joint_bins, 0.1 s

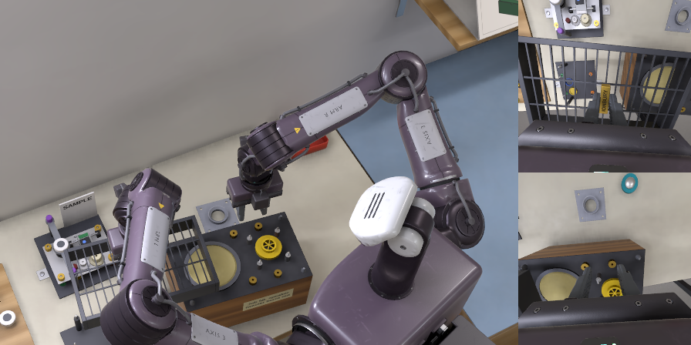R joints 122 21 -113 107 -71 24 18, 440 -59 204, 0 0 -100, -41 -91 0, 42. L joints 139 36 -134 105 -69 33 -54, 485 216 245, 0 0 -100, -41 -91 0, 14. Torso joints 818. Base. Camera -234 713 1802, 38 -44 -82, -69 -72 7

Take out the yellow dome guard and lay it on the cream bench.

128 130 133 141 129 126 141 91 128 128 128 128 128 128 128 0 128 128 128 128
